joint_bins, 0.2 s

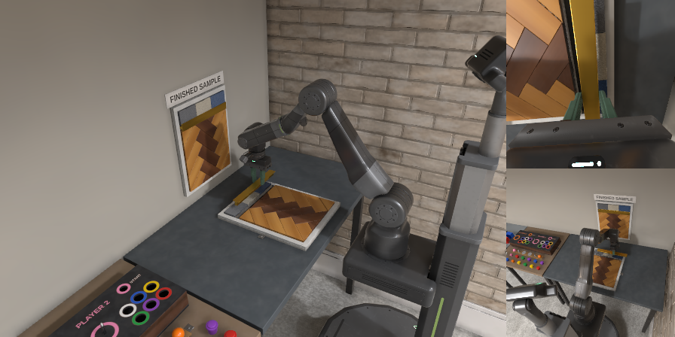R joints 1 47 72 0 61 -89, 632 -73 79, 0 -1 -100, 100 -2 0, 31. Torso joints 407. Base. Camera -152 1126 946, 49 -72 -49, -84 -54 -5

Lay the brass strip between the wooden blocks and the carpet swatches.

118 121 145 129 118 136 50 128 128 128 128
